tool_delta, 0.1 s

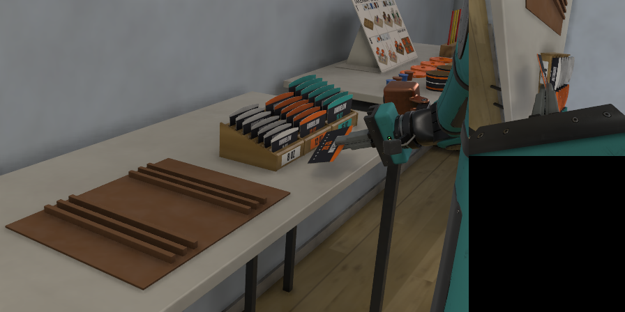R 224 362 1078, -77 37 52, -47 -88 -7, 0. Camera 430, 1 34 94, 100 -2 0

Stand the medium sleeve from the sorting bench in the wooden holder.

R471530515521512454501
